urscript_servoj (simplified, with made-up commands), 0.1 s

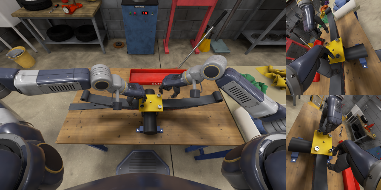R joints 60 69 -79 113 85 -72 -16, 411 -124 194, 0 0 -100, 42 91 0, 25, tips 15 19 124, 15 75 125, 6 43 74, -10 40 67, -21 40 59. L joints 43 92 -100 117 85 -43 3, 373 27 172, 0 0 -100, -32 95 0, 25, tips 15 -19 124, 15 -74 126, 6 -43 74, -10 -40 66, -21 -39 60. Torso joints 595. Base. Head 0 56. Camera 104 0 644, 56 0 -83, 0 -100 0
right: servoj([1.0432, 1.2102, -1.3807, 1.9806, 1.4770, -1.2554, -0.2770])
right: rq_move(189)
right: set_thumb([0.015, 0.019, 0.124])
right: set_index([0.015, 0.075, 0.125])
right: set_middle([0.006, 0.043, 0.074])
right: set_ring([-0.010, 0.040, 0.067])
right: set_little([-0.021, 0.040, 0.059])
left: servoj([0.7516, 1.6135, -1.7476, 2.0392, 1.4913, -0.7491, 0.0594])
left: rq_move(188)
left: set_thumb([0.015, -0.019, 0.124])
left: set_index([0.015, -0.074, 0.126])
left: set_middle([0.006, -0.043, 0.074])
left: set_ring([-0.010, -0.040, 0.066])
left: set_little([-0.021, -0.039, 0.060])
set_torso([0.595])
set_base([0.000, 0.000, 0.0000])
set_head([0.0015, 0.9785])

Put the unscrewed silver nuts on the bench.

right: servoj([1.0020, 1.2122, -1.3834, 1.9739, 1.4585, -1.2451, -0.2493])
right: rq_move(202)
right: set_thumb([0.015, 0.023, 0.124])
right: set_index([0.015, 0.071, 0.125])
right: set_little([-0.021, 0.039, 0.059])
left: servoj([0.7024, 1.6082, -1.7434, 1.9925, 1.5793, -0.7544, -0.0754])
left: rq_move(203)
left: set_thumb([0.015, -0.023, 0.124])
left: set_index([0.015, -0.069, 0.126])
left: set_middle([0.006, -0.044, 0.074])
set_base([0.000, 0.000, -0.0001])
